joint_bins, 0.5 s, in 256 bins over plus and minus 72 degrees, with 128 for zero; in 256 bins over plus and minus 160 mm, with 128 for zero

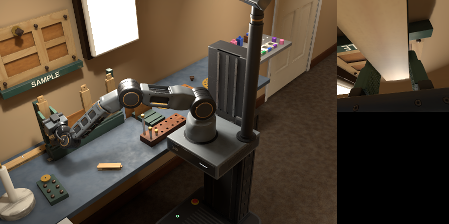R joints 34 65 65 -128 80 -39, 543 -496 1079, 1 -94 35, 100 1 0, 45. Torso joints 542. Base. Camera 1063 882 1964, -56 -61 -56, -71 70 -5

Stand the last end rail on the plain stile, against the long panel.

129 127 131 127 129 130 94 128 128 128 128
